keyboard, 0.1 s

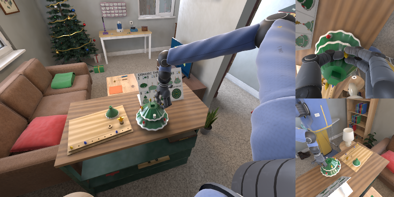R 102 632 660, 0 100 0, 57 -1 -82, 1, tips 0 -13 158, 15 9 159, -15 11 160. Camera 785, 0 65 76, 100 0 0

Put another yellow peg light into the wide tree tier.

> z17 thumb 0 -2 0 index 0 3 0 middle 0 3 0
